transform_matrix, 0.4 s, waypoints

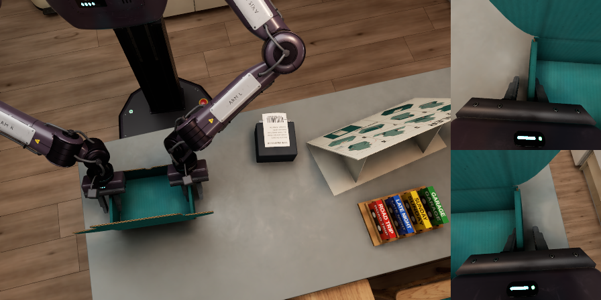R 523 -123 32, 54 -4 -84, 2 -100 6, 29. L 521 125 32, 54 6 -84, 2 -100 -6, 28. Base. Camera 741 189 1075, -32 4 -95, 13 99 0
right matrix: 0.839 0.017 0.544 0.523 0.047 -0.998 -0.041 -0.123 0.542 0.060 -0.838 0.032; gripper: 0.029
left matrix: 0.839 0.016 0.544 0.521 -0.019 -0.998 0.059 0.125 0.543 -0.060 -0.837 0.032; gripper: 0.028
base: 0.000 0.000 0.000

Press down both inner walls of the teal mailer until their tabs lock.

right matrix: 0.837 0.017 0.547 0.517 0.066 -0.995 -0.071 -0.125 0.543 0.096 -0.834 0.010; gripper: 0.028
left matrix: 0.837 0.016 0.547 0.515 -0.037 -0.996 0.085 0.126 0.546 -0.091 -0.833 0.011
